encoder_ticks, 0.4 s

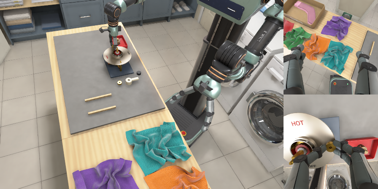R joints -8 46 98 45 -87 121, 384 -459 113, 0 -1 -100, -43 -90 0, 15, tips 0 -19 145, 12 13 146, -12 13 147. L joints 24 0 113 0 -102 90, 603 239 349, 58 0 -82, 0 -100 0, 126, tips 0 75 145, 12 -74 147, -12 -74 147. Torso joints 861. Base. Camera 1025 380 933, -47 -41 -78, -72 69 7
1954,2567,3162,2557,1055,3429,15,0,-19,145,12,13,146,-12,13,147,2322,2052,3334,2052,892,3074,126,0,75,145,12,-74,147,-12,-74,147,861,0,0,2048

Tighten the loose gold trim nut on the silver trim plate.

1954,2569,3159,2563,1059,3935,0,0,-10,142,12,6,143,-12,5,143,2322,2052,3333,2051,892,3073,126,0,75,145,12,-74,147,-12,-74,147,861,0,0,2048
